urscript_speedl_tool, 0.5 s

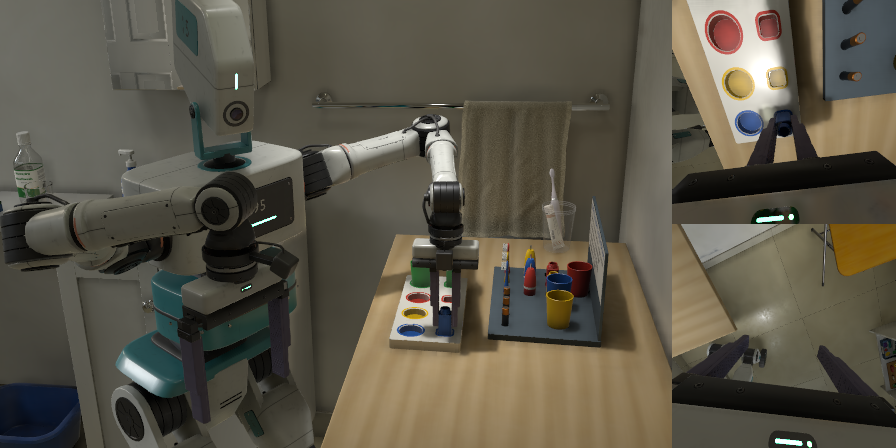R -143 566 915, 0 100 0, -67 0 -74, 128. L 196 765 1472, 0 100 -6, 98 -1 -20, 26. Base. Camera 816, -1 35 94, 100 4 0

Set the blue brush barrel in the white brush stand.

speedl(in_tool([0.000, 0.000, 0.000, 0.00, 0.00, 0.00]), a=5) # right
rq_move(0) # right
speedl(in_tool([-0.001, 0.000, -0.016, 0.00, 0.00, 0.00]), a=5) # left
rq_move(215) # left
set_base([0.000, 0.000, 0.000])
